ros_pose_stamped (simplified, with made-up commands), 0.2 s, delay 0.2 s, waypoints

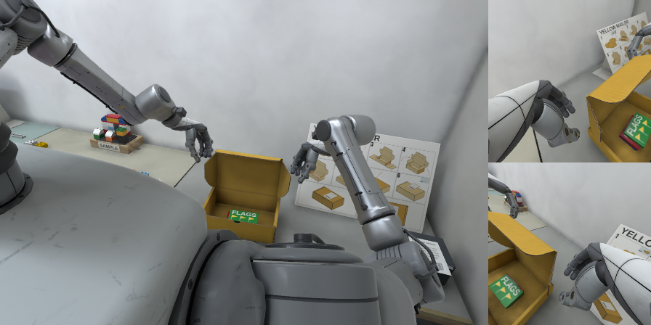R 711 -209 977, -17 29 -94, 92 39 -5, 32, tips 15 26 134, 25 74 136, 7 74 135, -11 74 132. L 706 106 983, -14 -33 -93, -96 28 5, 30, tips 15 -27 134, 25 -74 135, 7 -74 136, -11 -74 131. Base. Camera -45 -214 1437, 84 20 -50, 26 -96 6
right_pose: {position: {x: 0.7112, y: -0.2086, z: 0.9774}, orientation: {x: -0.547, y: -0.819, z: -0.075, w: 0.156}}
right_gripper: {position: 0.0318}
right_thumb: {thumb_x: 0.0145, thumb_y: 0.0259, thumb_z: 0.1341}
right_index: {index_x: 0.0249, index_y: 0.0737, index_z: 0.1356}
right_middle: {middle_x: 0.0067, middle_y: 0.0741, middle_z: 0.1354}
right_ring: {ring_x: -0.0114, ring_y: 0.0741, ring_z: 0.1318}
left_pose: {position: {x: 0.7064, y: 0.1064, z: 0.9832}, orientation: {x: 0.594, y: -0.784, z: 0.089, w: 0.158}}
left_gripper: {position: 0.0304}
left_thumb: {thumb_x: 0.0147, thumb_y: -0.0272, thumb_z: 0.1344}
left_index: {index_x: 0.0248, index_y: -0.0736, index_z: 0.1355}
left_middle: {middle_x: 0.0068, middle_y: -0.0739, middle_z: 0.1356}
left_ring: {ring_x: -0.0113, ring_y: -0.0742, ring_z: 0.1313}
base: {forward: 0.0000, left: 0.0000, turn_left: 0.000}

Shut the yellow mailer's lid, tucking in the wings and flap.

right_pose: {position: {x: 0.7186, y: -0.1772, z: 0.9837}, orientation: {x: -0.545, y: -0.820, z: -0.075, w: 0.157}}
right_gripper: {position: 0.0293}
right_thumb: {thumb_x: 0.0145, thumb_y: 0.0276, thumb_z: 0.1341}
right_index: {index_x: 0.0249, index_y: 0.0743, index_z: 0.1355}
right_middle: {middle_x: 0.0067, middle_y: 0.0731, middle_z: 0.1354}
right_ring: {ring_x: -0.0114, ring_y: 0.0738, ring_z: 0.1318}
left_pose: {position: {x: 0.7019, y: 0.0819, z: 0.9836}, orientation: {x: 0.589, y: -0.786, z: 0.091, w: 0.161}}
left_gripper: {position: 0.0311}
left_thumb: {thumb_x: 0.0150, thumb_y: -0.0268, thumb_z: 0.1343}
left_middle: {middle_x: 0.0068, middle_y: -0.0743, middle_z: 0.1356}
left_ring: {ring_x: -0.0112, ring_y: -0.0737, ring_z: 0.1313}
base: {forward: 0.0001, left: -0.0001, turn_left: 0.000}
